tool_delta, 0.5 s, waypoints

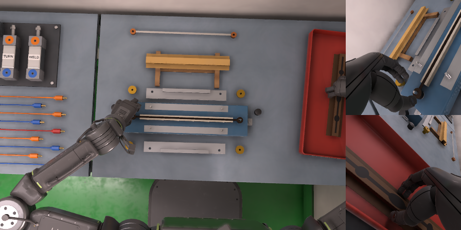R 545 1220 201, 13 99 -1, -98 13 13, 33, tips 12 16 105, 20 62 105, 5 63 105, -8 34 56, -18 33 49. L -131 1147 125, 0 100 0, -46 0 -89, 32, tips 13 -17 104, 20 -62 105, 6 -62 105, -8 -34 56, -18 -33 50. Base. Camera 1240, 0 99 11, 100 0 0

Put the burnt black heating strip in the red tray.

R512538451499502515488t500507499i500494500m500495500r500500500l500500500 L499500535500500500499t500499500i500501500m500501500r499500500l501500500 B500500500
